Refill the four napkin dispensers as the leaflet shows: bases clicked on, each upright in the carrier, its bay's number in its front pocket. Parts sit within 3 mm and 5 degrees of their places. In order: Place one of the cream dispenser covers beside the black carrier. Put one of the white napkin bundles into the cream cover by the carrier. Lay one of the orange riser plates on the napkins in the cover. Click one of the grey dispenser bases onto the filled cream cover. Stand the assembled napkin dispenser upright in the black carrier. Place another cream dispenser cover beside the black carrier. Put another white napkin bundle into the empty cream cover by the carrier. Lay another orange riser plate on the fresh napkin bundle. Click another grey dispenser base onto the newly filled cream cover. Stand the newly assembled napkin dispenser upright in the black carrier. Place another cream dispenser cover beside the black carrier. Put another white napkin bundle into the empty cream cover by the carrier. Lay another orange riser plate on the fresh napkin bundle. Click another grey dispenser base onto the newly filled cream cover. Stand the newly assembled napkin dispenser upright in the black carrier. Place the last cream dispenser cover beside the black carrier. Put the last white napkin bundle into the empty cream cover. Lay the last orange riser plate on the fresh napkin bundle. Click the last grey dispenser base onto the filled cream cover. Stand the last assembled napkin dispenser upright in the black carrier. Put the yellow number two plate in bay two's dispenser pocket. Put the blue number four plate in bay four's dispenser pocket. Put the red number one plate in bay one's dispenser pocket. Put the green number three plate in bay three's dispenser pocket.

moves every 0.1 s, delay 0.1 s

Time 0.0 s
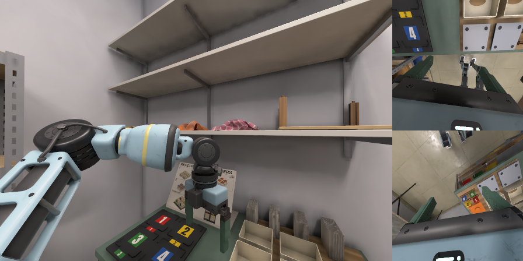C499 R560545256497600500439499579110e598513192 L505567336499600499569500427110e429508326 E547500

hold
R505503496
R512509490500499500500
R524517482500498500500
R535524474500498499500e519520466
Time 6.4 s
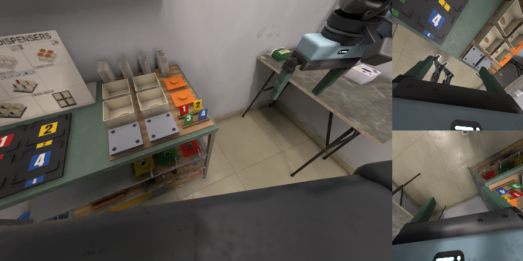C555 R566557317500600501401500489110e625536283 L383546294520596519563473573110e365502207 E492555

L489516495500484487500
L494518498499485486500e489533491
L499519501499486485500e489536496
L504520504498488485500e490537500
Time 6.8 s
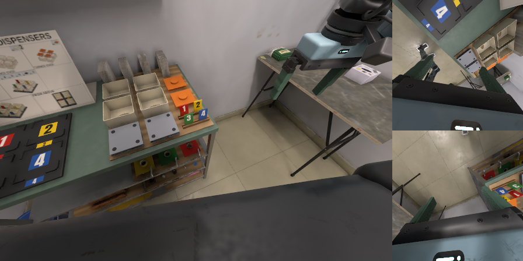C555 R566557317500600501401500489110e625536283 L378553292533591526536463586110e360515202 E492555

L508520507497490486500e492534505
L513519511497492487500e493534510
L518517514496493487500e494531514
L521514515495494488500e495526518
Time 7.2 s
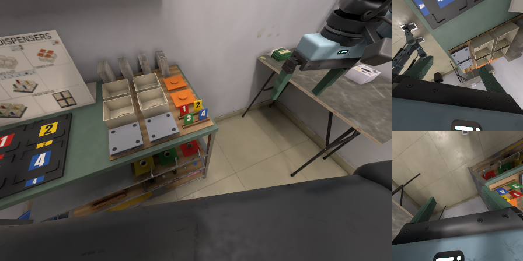C555 R566557317500600501401500489110e625536283 L381561295548583528514461591110e356530203 E492555

L524512517495496489500
L527511517495498490500e498523524
L528508517494498492500e499518526
L529505517494499493500e500511526
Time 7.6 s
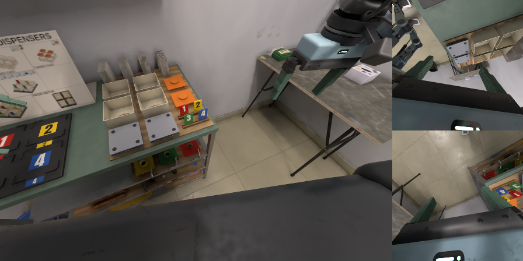C555 R566557318500600501401500489110e625536283 L392567302559577525502467595110e355542212 E492555

L530503517495500494500e502510528
L529502515495500496500e503508527
L528501513495501498500e503503525
L527500512495501499500e503499523
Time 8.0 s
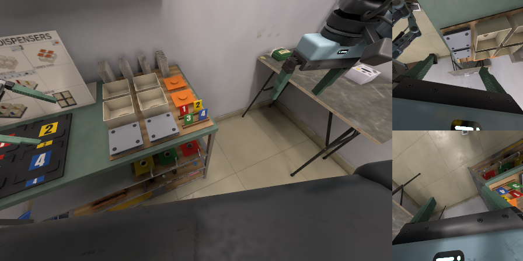C555 R565557318500600501401500489110e625536283 L404569308565574519499476597110e356546224 E492555

L525499511495501499500e504498523
L523498509496501500500e505497522
L520498508496501500500e504496517
L517498506497500501500e504497515
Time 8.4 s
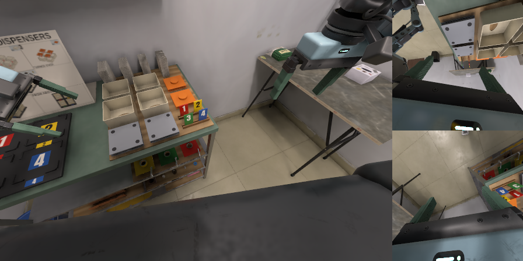C555 R566557317500600501401500489110e625536283 L415568313566574512500483599110e358545234 E492555

L514499505497500501500e504497514
L512498504498500501500e503495510
L510499503498500501500e503495510
L507499502e502498506
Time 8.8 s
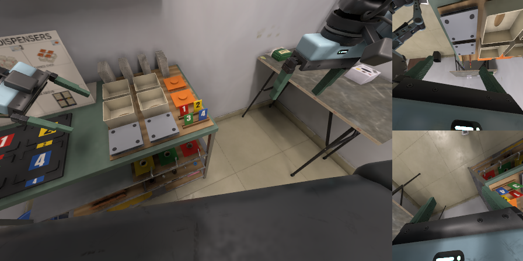C555 R566557318500600501401500489110e625536283 L422568315565576509501488599110e359544240 E492555

L504499501e501499503
hold
hold
L500500500
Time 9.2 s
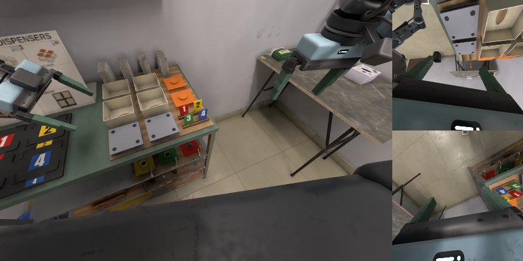C555 R566557318500600501401500489110e625536283 L424567316564576508501489599110e360543241 E492555

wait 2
B501501501
B502505503
B504510505
B506514508
B508518510
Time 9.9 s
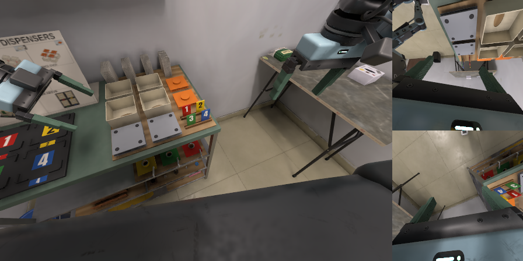C555 R565557318500600501401500489110e626536283 L424567316564576508501489599110e360543242 E492555

B509522512
B511526514
B512529517
B514532519
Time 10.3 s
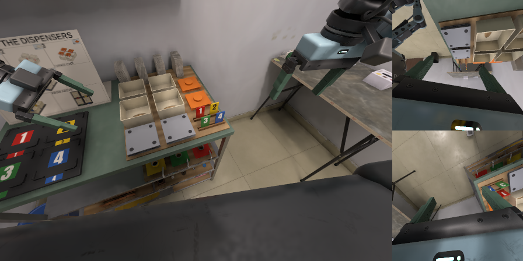C555 R565557318500600501401500489110e627536282 L424567316564576508501489599110e361543242 E492555

B514534519
B515537520
B516538521
B516538522
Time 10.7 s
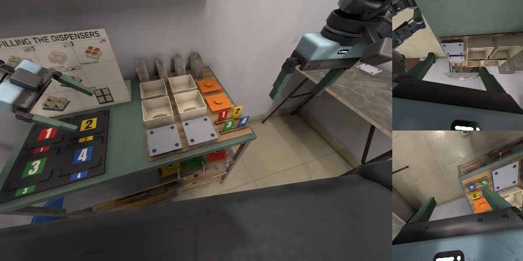C555 R565557318500600501401500489110e628536282 L424567316564576508501489599110e362543242 E492555

B516538522
B516538521
B516538521
B515536521
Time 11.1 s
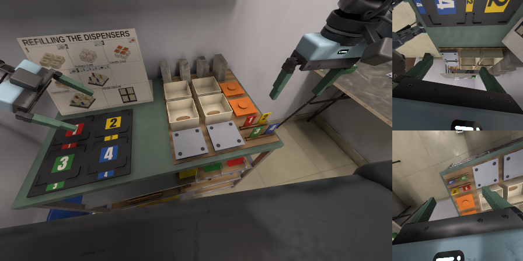C555 R565557318500600501401500489110e628536282 L424567316564576508501489599110e362543242 E492555

B514534520
B513532518
B512529516
B511525514
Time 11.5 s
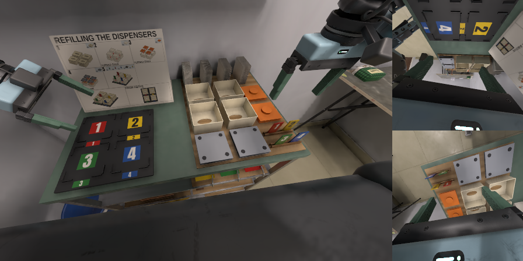C555 R566557317500600501401500489110e628536282 L424567316564576508501489599110e362543242 E492555

B510522512
B508518510
B506513508
B504509505
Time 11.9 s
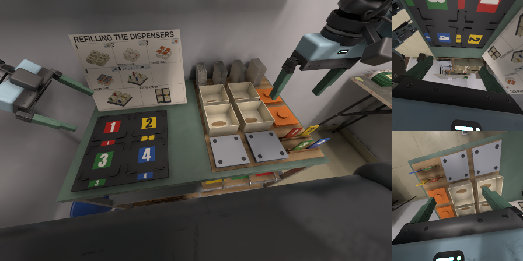C555 R566557317500600501401500489110e627536282 L424567316564576508501489599110e361543241 E492555

B502505503
hold
hold
hold
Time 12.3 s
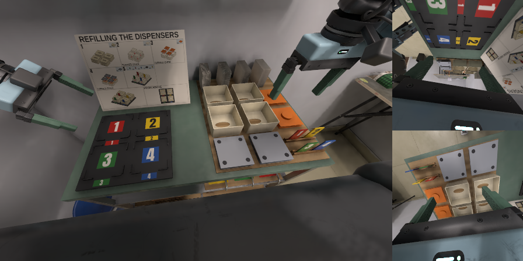C555 R566557317500600501401500489110e626536283 L424567316564576508501489599110e360543241 E492555

hold
hold
R497507505500500500460e499500501 L495501507
R493517510500500500460e499497501 L490501515
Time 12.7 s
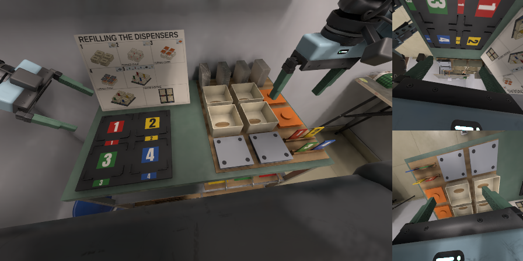C555 R565557318500600501401500489109e626536283 L424567316564576508501489599110e360543241 E492555

R488529518500500500460e495498505 L484502524
R484538524500500500460e489504511 L481502529499501500500
R482544528500501500460e485511515 L484502526
R481547529500501500460e483515516 L489502518
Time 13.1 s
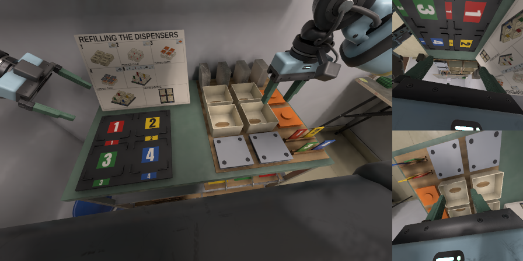C555 R560571326500600500401500489053e623537286 L417568326564576507502489599110e363543248 E492555

R482544527500500500468 L495501508
R484539524 L498499502
R488530518
R492519512 L500500500
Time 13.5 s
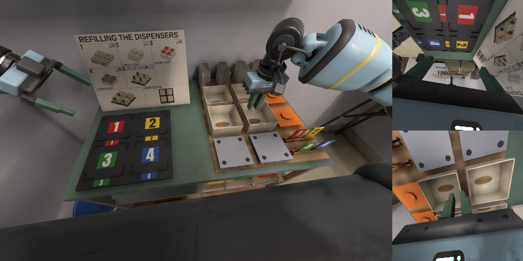C555 R553589337501600500401501490013e616543293 L415568330564576507502490599110e365543252 E492555

R496509506
hold
hold
hold
hold
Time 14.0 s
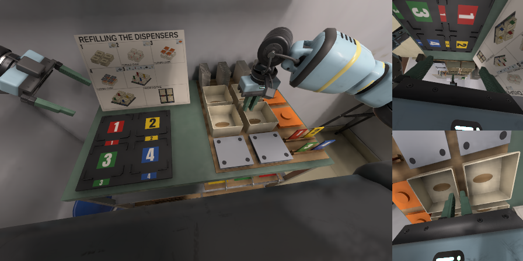C555 R552592340500600500401500490013e613546295 L415568330564576507502489599110e365543252 E492555

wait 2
R499510499500501500500
R499519499
R499521499
R499517500
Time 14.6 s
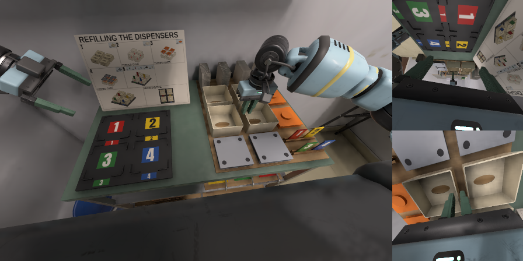C555 R551597339501600500400501491013e613547294 L415568330564576507502489599110e365543252 E492555

R499512500
R500508500501500500486
hold
hold
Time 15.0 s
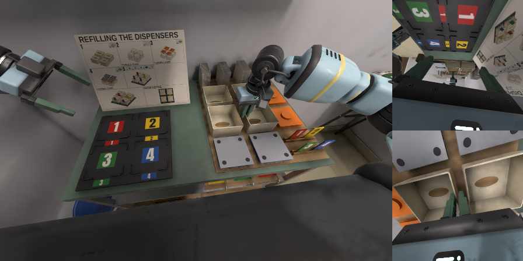C555 R551602339501600501400501491002e613550294 L415568330564576507502489599110e365543252 E492555

hold
R500499500
R500489500
R500475500
R498458499500502500500
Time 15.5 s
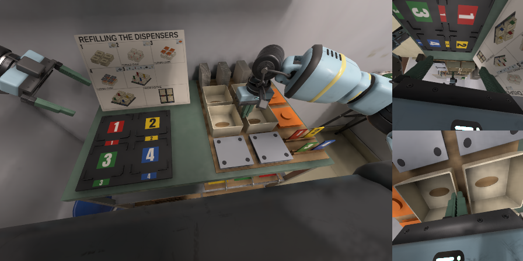C555 R551600339500600501400501491002e613549294 L415568330564576507502489599110e365543252 E492555

R495448498500505500500
R488454494500513500500
R480469490499523500500e487481509
R471485487499533500500e485475509
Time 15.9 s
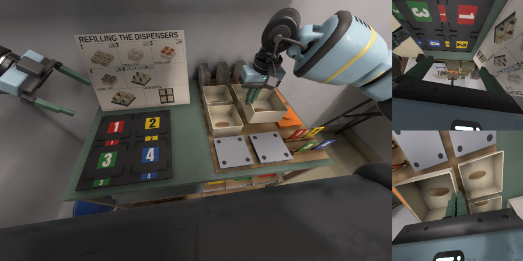C555 R549582338500600501400500500002e611542296 L415568330564576507502489599110e365543252 E492555

R464495484500541501500e482473509
R461501482500545501500e480484510
R460504481500547501500e476494512
R460506481500547500500e472497513
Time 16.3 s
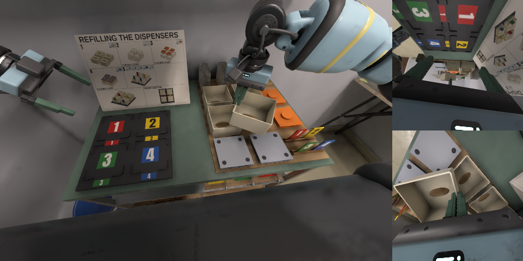C555 R534578332500600501416499554002e604533300 L415568330564576507502489599110e365543252 E492555

R459504481500547500500e471496512
R460505481500547500500e467497512
R460504481500546501500e468496510
R460504482500546501500
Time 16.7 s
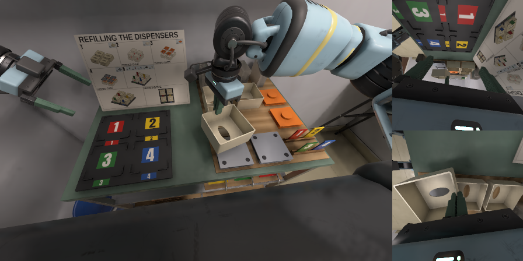C555 R517580324500600501470499595002e591531306 L415568330564576507502489599110e365543252 E492555

R460504482500547501500
R460506481500547501500
R461505481500546501500
R461504482500546500500
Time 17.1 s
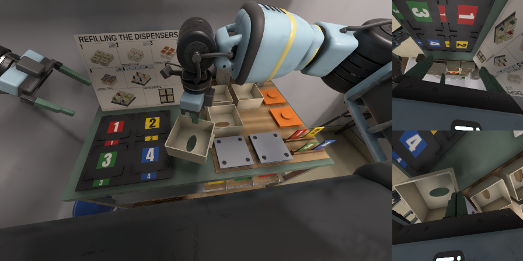C555 R499582317500600501538499592002e576530309 L415568330564576507502489599110e365543252 E492555

R460504482499547500500e460494500
R461505482500545501500
R464508483500543501500
R471517486500534501500
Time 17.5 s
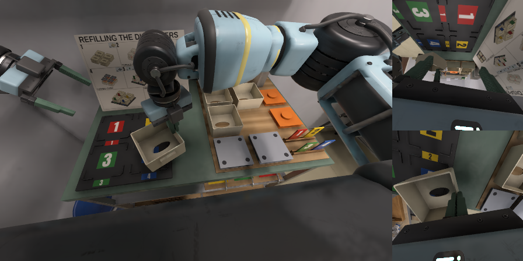C555 R482584309500600501588499548002e559528310 L415568330564576507502489599110e365543252 E492555

R480526491500524501500
R489527495500514501500
R496523498
R499514499500501500500
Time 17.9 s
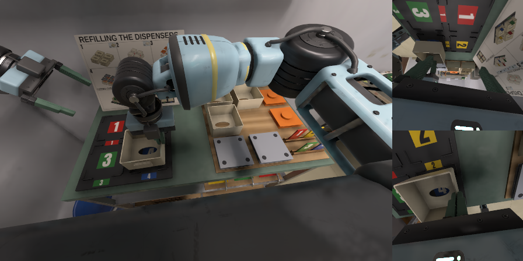C555 R472594305500600501599500511002e549532309 L415568330564576507502490599110e365543252 E492555

hold
hold
hold
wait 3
R501504502499500501500
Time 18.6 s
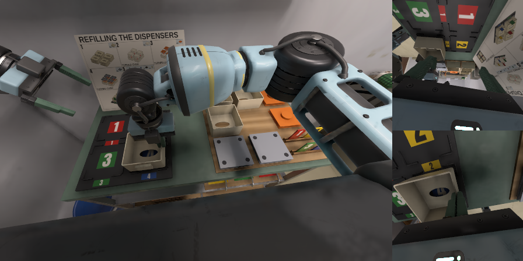C555 R472597305500600501599500510002e548534309 L415568330564576507502489599110e365543252 E492555

R502509503
R502509502
R501506501500500500514
R500503500
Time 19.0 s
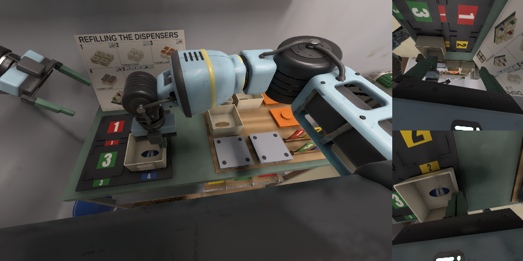C555 R473600306499600500599501510002e549536310 L415568330564576507502489599110e365543252 E492555

hold
hold
R500498500
R501488502
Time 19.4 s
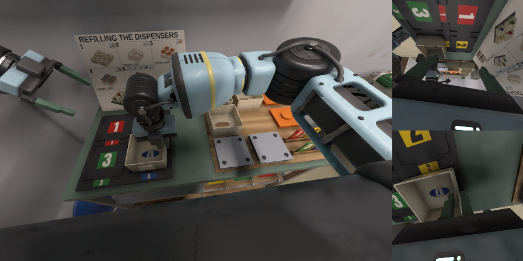C555 R473601306499600500599501510016e549537310 L415568330564576507502489599110e365543252 E492555

R503477506502500500540
R509473518506500501500
R517475532510500501500
R525482547514500501500
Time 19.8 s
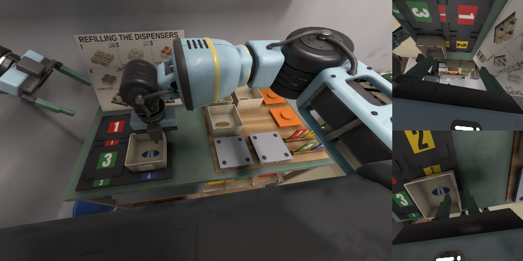C555 R475593309499600504599501510040e552532310 L415568330564576507502489599110e365543252 E492555

R530490558517500502500
R532494562519500503500e534491500
R533493563520500503500e535491498
R533492563520500502500
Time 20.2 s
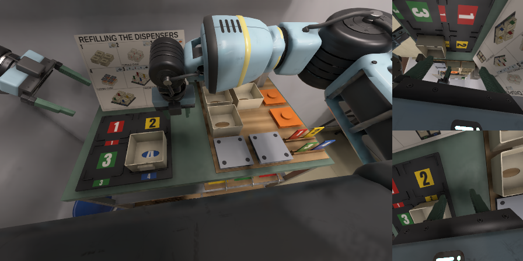C555 R487587332496596528599501511056e565526310 L415568329564576507502489599110e365543252 E492555

R532491563520500502500
R532494563520501503500
R532492563520501503500e527504496
R532492560519500503500e523504496
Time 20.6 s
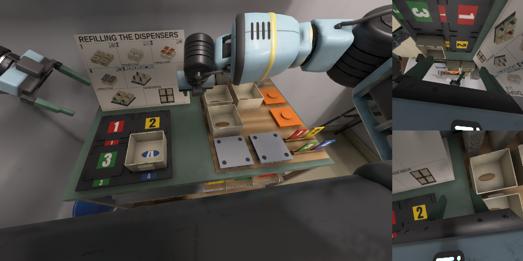C555 R502584359494584554599500510056e578526308 L415568330564576507502489599110e365543252 E492555

R530492556518500502500
R523495543514500502500
R514497529510500501500
R506498514
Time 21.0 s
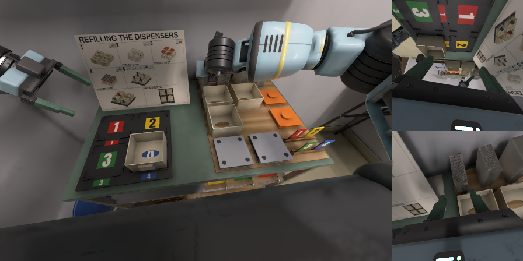C555 R515581381492568573599500510056e586529307 L415568330564576507502489599110e364543252 E492555

hold
R500500500
hold
hold
hold
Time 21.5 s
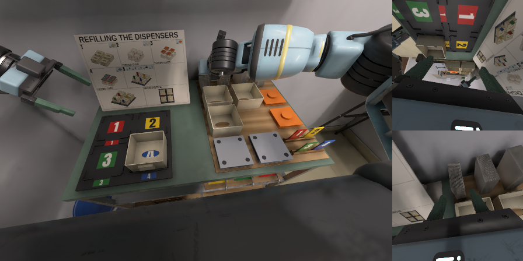C555 R517580385492564576599500510056e587530307 L415568330564576507502489599110e365543252 E492555

hold
R499507509
R499514518501500501500
R498520524
R497521527
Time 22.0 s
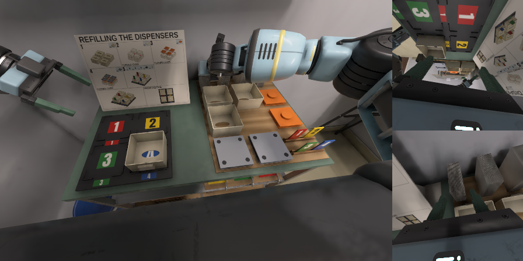C555 R517584390492564576600501510056e585532308 L415568330564576507502489599110e365543252 E492555

R496522527e479513505
R496522525
R497518522
R498514517
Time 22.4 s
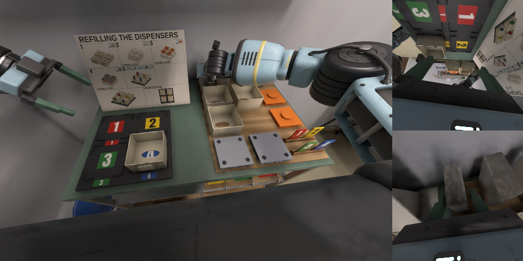C555 R515594401492564576599500510056e577539310 L415568330564576507502489599110e365543252 E492555

R499509511
R499505507500500500480
R499502503
R499501501
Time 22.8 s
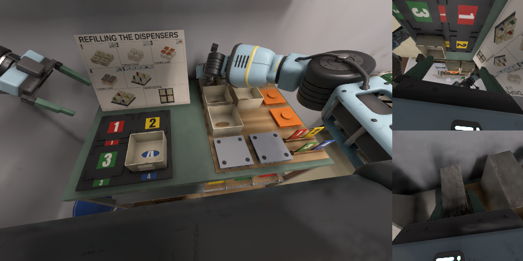C555 R515597406492564576599501510042e572543311 L415568330564576507502489599110e365543252 E492555

hold
R500499500
R500489500
R500475500500500500496 L501500500
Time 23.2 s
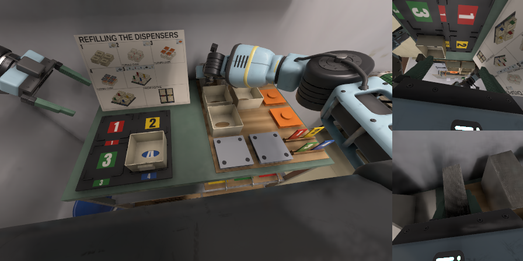C555 R515597406492564576599500510038e571543311 L415568330564576507502489599110e365543252 E492555

R501457497 L507499501
R501447492e511469497 L516498503499499500500
R503454478e519468495 L530496506498498499500
R504470463 L541495508498498498500
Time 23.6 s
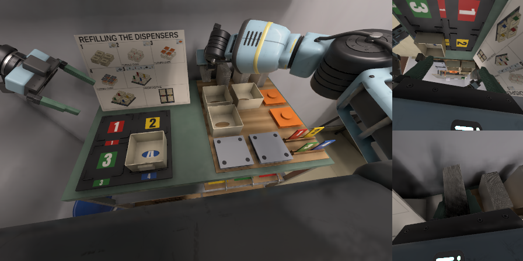C555 R515578403492564577599501510038e575534310 L420568331564576507501491600110e365543253 E492555

R503486449500500503500 L548494509498497498500
R497494440499500507500 L551492510498497498500
R485498436498500515500e527499492 L552493509498497497500
R472497439497500523500e520505494 L551493510498497497500e518495524
